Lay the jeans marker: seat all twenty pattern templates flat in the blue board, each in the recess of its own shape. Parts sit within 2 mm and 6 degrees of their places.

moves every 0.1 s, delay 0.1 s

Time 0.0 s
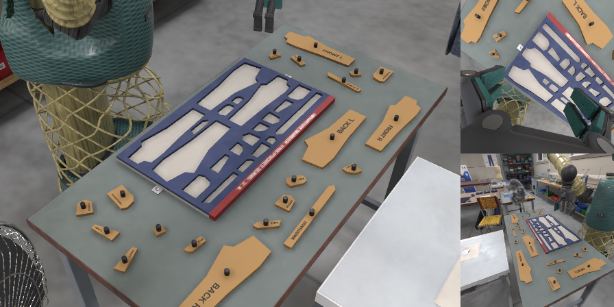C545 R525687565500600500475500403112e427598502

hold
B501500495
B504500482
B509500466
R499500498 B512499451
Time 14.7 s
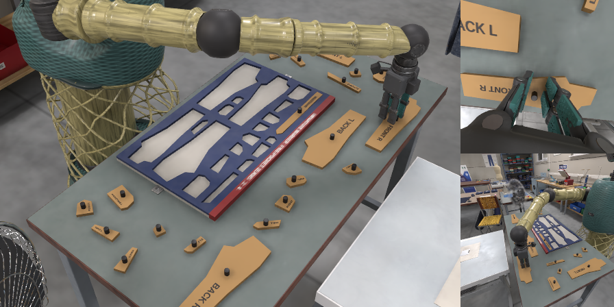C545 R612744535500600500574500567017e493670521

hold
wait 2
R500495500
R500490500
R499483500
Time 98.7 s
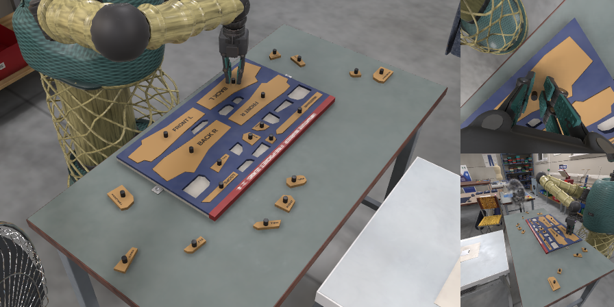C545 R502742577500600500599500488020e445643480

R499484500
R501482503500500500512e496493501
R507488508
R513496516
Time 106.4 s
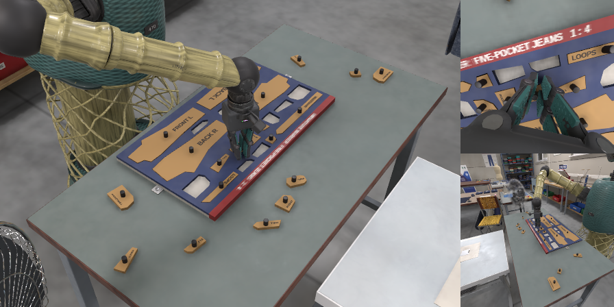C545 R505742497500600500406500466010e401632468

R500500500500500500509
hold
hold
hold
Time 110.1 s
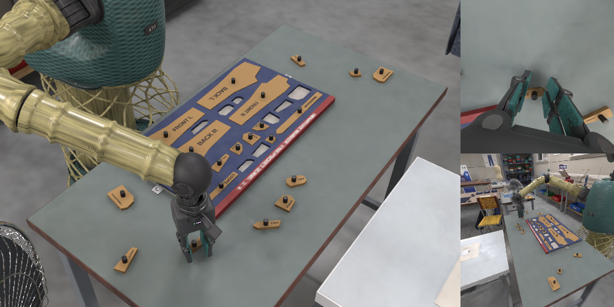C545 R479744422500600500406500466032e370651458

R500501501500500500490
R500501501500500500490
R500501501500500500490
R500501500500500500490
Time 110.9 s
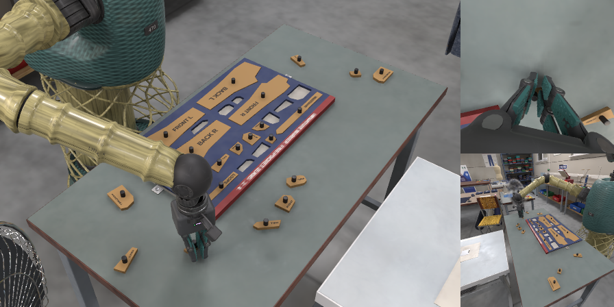C545 R479744422500600500406500466011e370651458

hold
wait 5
R500495501
R500490501
R500483501e497497501
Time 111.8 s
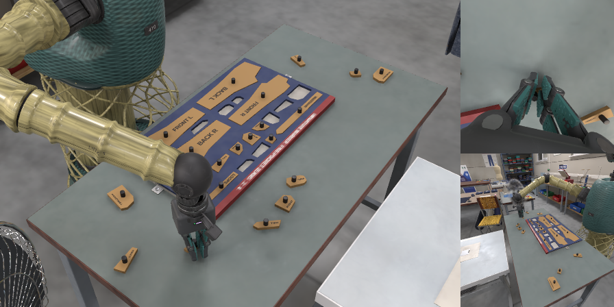C545 R479743422500600500406500466011e370650458

R501479501500499500500e496497501
R502480504500494500500
R503483509500488500500
R506486516499480500500
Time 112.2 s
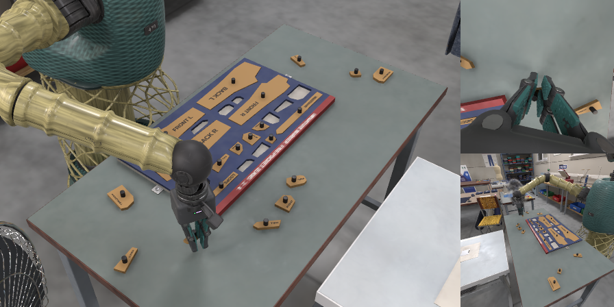C545 R480735423500600500408500460011e369649459

R508490522499473501500
R510495527500465501500e504500500
R512498531501460500500e504504498
R513500532501458500500e506504498
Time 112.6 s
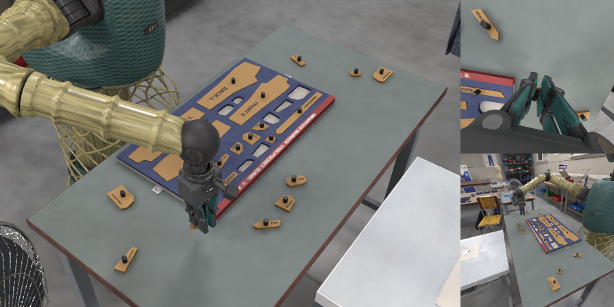C545 R484732433500600500436499424011e369647460

R513499532500457500500e507501499
R513499532500457500500e507500500
R512499532500457500500e508499500
R512500533501457500500e509501499
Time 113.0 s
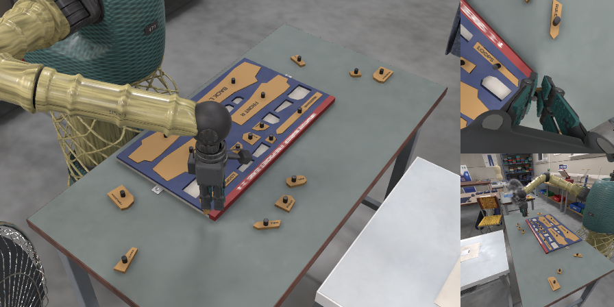C545 R489732447500600499495499400011e372648459

R512500533501458500500e510501499
R513500532500457500500e511501499
R513500532500457500500e513500500
R513500532500457500500e514500500
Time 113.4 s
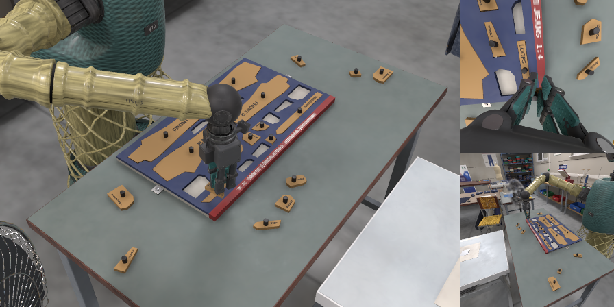C545 R495732461500600499557500418011e377648459

R512499532501457500500e513501500
R512499532501457500500e515500500
R513500532500457500500e516500500
R513500532500457500500e517499501
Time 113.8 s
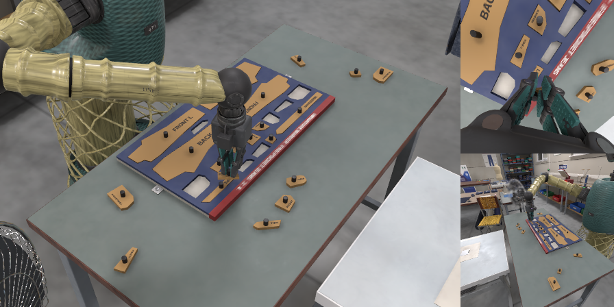C545 R500732475500600500595500469011e383648459

R512500532500458500500e517501501
R510503528501463500500e516504500
R509506524501469500500e514504500
R507510518501477500500
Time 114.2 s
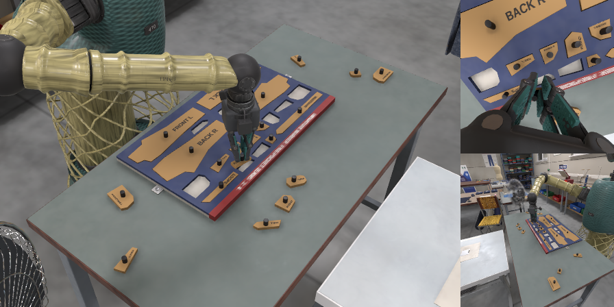C545 R505733487500600500596500527011e391648459

R505511512500484500500
R502511506500492500500
R500509502
R500505500
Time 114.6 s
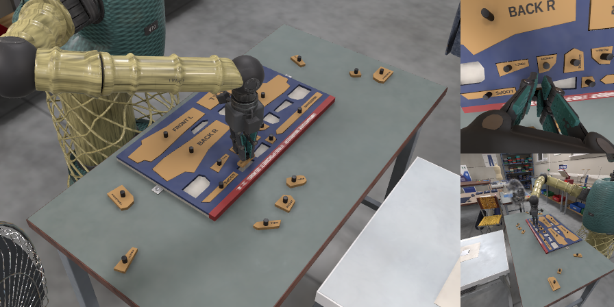C545 R507737492500600500589500546011e395649460

R500501500500500499500
hold
hold
R500501501
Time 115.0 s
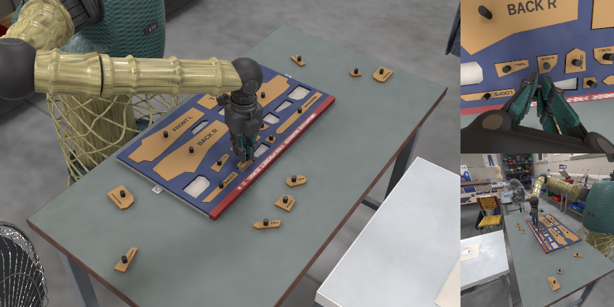C545 R507738492500600500589500546011e395650459

R500502501
R499503501500499500500
hold
R500502500
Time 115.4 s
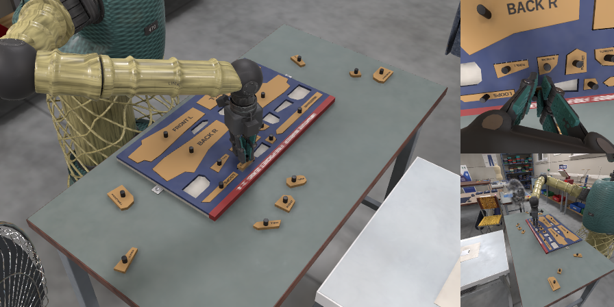C545 R507739492500600500589500546011e395650459

R501502500
R500503500
R500504501
R500505501
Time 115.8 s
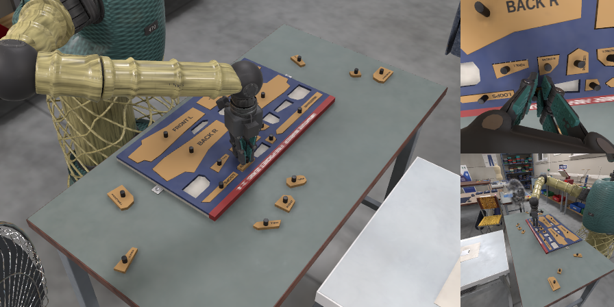C545 R507740492500600500589499546011e395650459

R500505500
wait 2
R500500501
hold
R500500501500500500510
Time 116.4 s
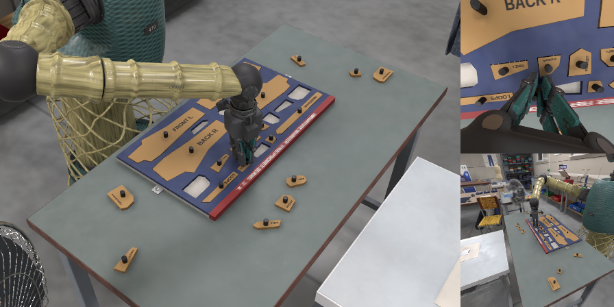C545 R507742492500600500589500546011e396651459

R500500500500500500509
hold
hold
R500500500
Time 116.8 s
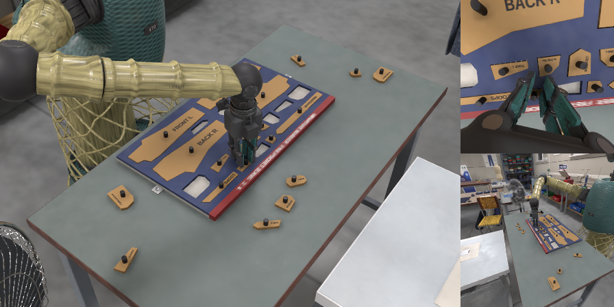C545 R507742492500600500589500546019e396651459

R500496500e499502499
R500491500e499500500
R500484501e497496501
R501481500500500500512
R502486494
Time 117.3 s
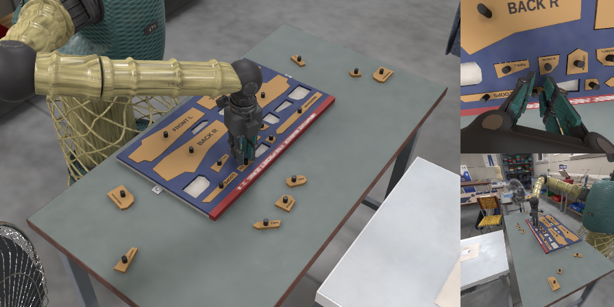C545 R507738492500600500589500546020e395650459

R503494486
R505499475
R508500465
R510500456e500509497
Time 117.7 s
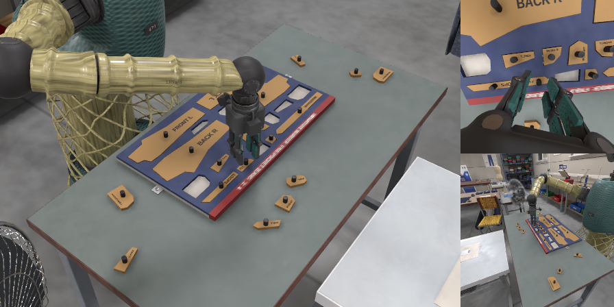C545 R508734485500600500589500546032e394649459

R512499450e503510497
R512500447e505508498
R512501448e508506499
R510502454e509507499
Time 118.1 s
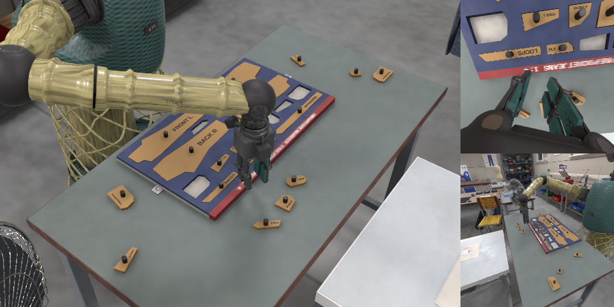C545 R513735464500600501589500546032e395653458

R509505461
R507509471
R505511482
R502508492
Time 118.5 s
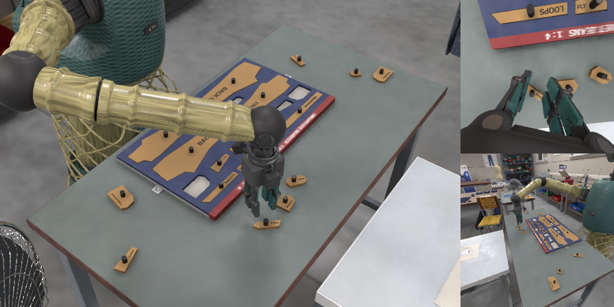C545 R516737447500600501589499546032e399656458

hold
R500499500
hold
hold
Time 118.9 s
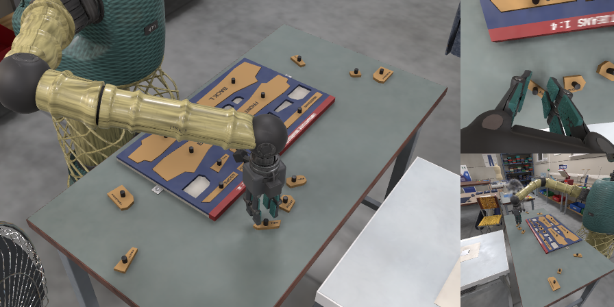C545 R517739444500600500589500546032e400657458

R501504501
R501508501
R500510500
R500508500
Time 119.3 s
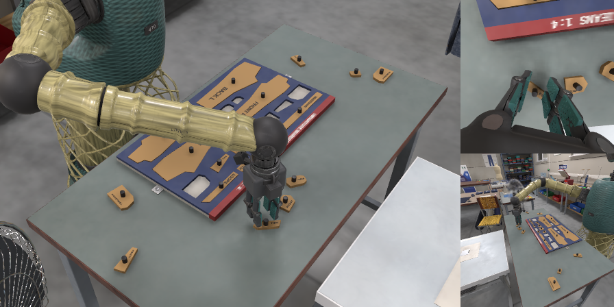C545 R517742444500600500589500546032e400657458

R500505501
R501503501
hold
hold
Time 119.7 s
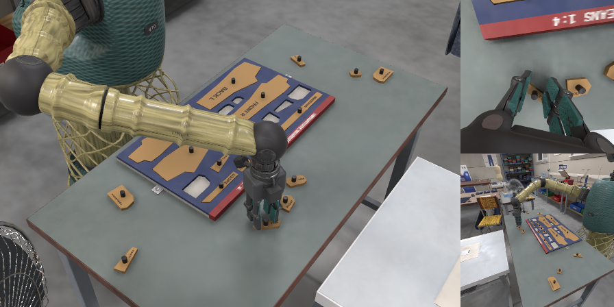C545 R517744444500600500589500546032e400658457

R499499501500500500468
hold
hold
R501500500
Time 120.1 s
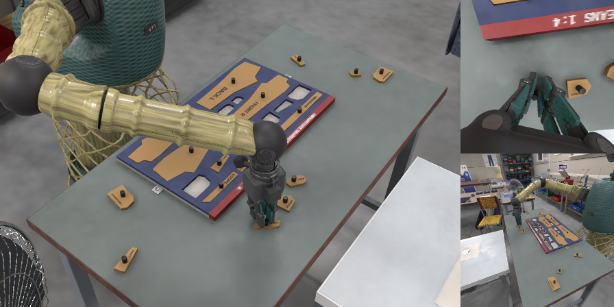C545 R517744445500600500589500546011e400658457

hold
hold
hold
R500495501
R500490501e498499500
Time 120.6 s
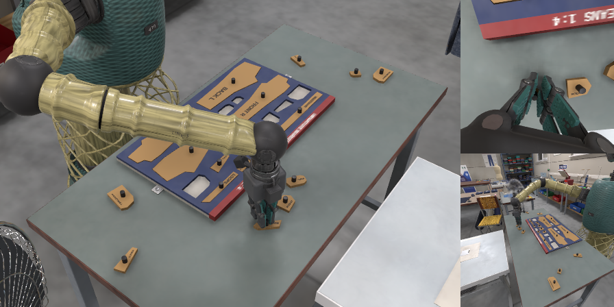C545 R517744444500600500589500546010e401658457

R500483500e498498500
R499479501500501500500
R497480507500506501500
R494483515500512501500
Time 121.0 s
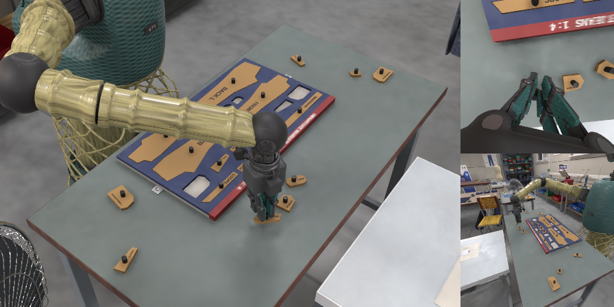C545 R517736445500600500589499545010e399657458

R490487525500520500500
R485490534500528500500e483490501
R482494542500534500500
R480499546500538500500
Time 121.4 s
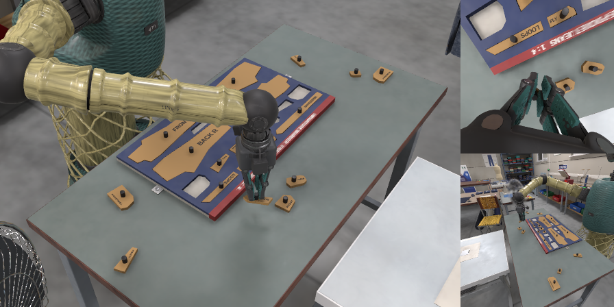C545 R511731457500600499599500512010e394652458

R479500548501540501500e486488503
R479499549501540501500e488489503
R479500548501540500500e489488504
R480500548501540500500e490487504
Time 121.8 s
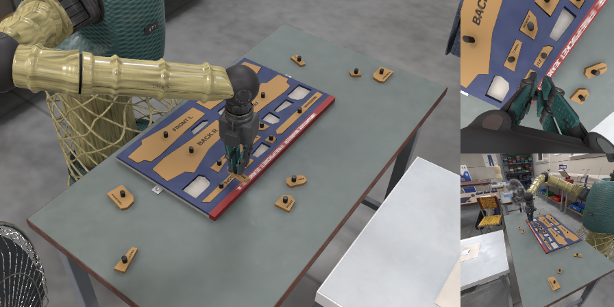C545 R503731477500600499589499454010e388646460

R479500548501541500500e493486505
R479499548501541500500e495485506
R479500548501540501500e498484507
R480500548501540501500e501484507
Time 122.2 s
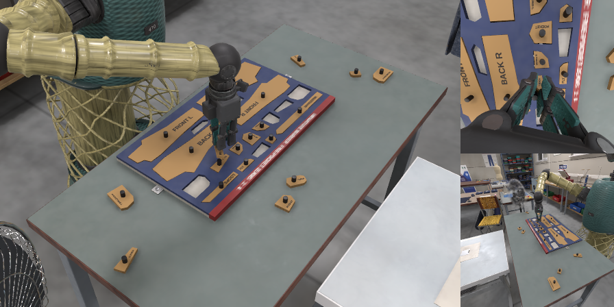C545 R494731498501600499546499411010e384640462

R480500547501539500500
R481502544501536500500
R483504538501532500500
R488509529501524501500e509491505
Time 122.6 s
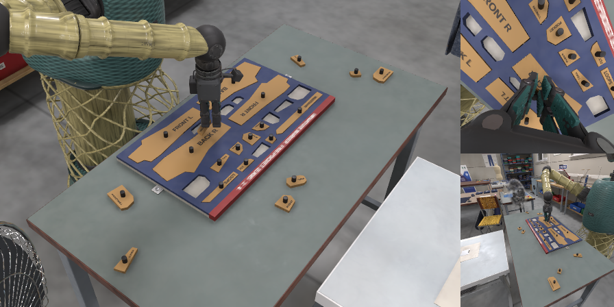C545 R485732517501600500492500400010e385632466

R492513519501516501500
R496513509501508500500
R499510503
R500505501
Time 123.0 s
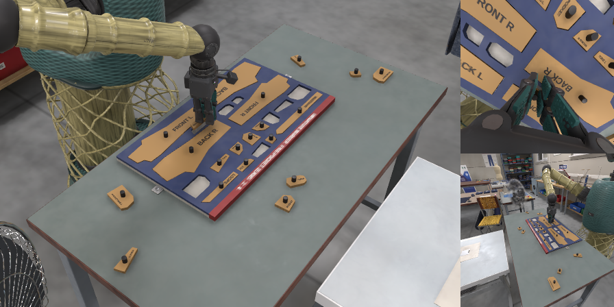C545 R482737524500600500471500404010e389629468

hold
hold
hold
R501501500
R501502500
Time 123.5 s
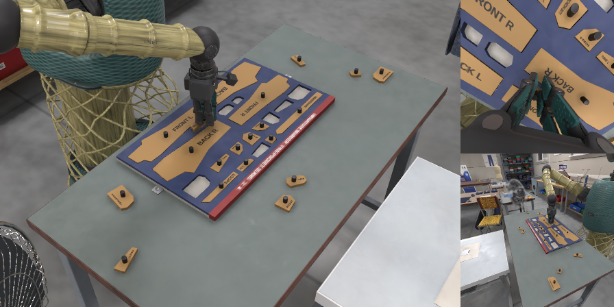C545 R482738524500600500472500404010e389630467

hold
R500500500
R500501500
R500502500
R500503500
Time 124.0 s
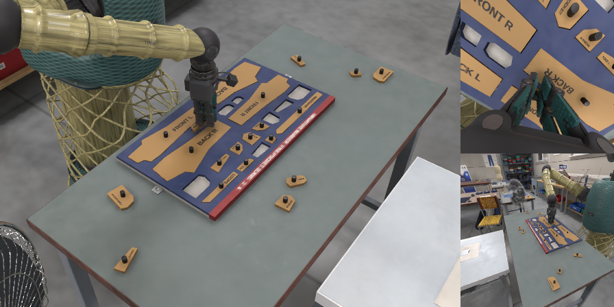C545 R482739524500600500472500404010e389630467

R500504501
R500505501
R500505500
hold
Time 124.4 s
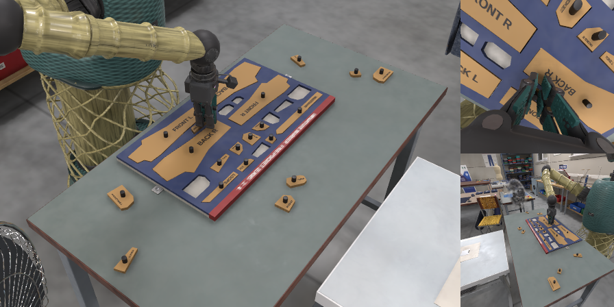C545 R482740524500600500472500404010e390630467

hold
hold
R500500501499500500510
R500500501499500500509
